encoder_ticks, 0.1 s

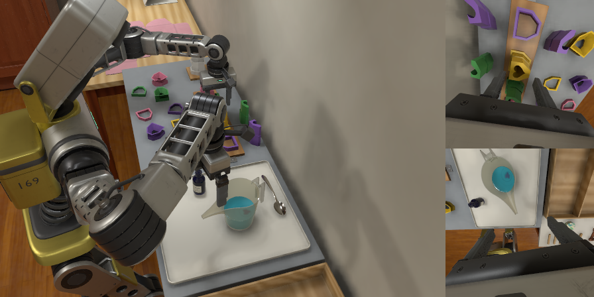R joints -4 123 27 127 -51 86 -135, 295 -276 1122, 0 0 -100, 0 -100 0, 110. L joints 86 28 -80 76 84 -97 124, 530 144 977, 0 0 -100, -97 23 -1, 57. Torso joints 416. Base. Camera 45 -815 1806, 33 63 -70, 89 -46 1
2005,3445,2356,3493,1466,3028,509,110,3022,2362,1142,2914,3004,946,3464,57,416,0,0,2048

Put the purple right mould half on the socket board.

2005,3445,2355,3493,1466,3028,509,110,3038,2364,1155,2964,3022,918,3325,60,416,0,0,2048
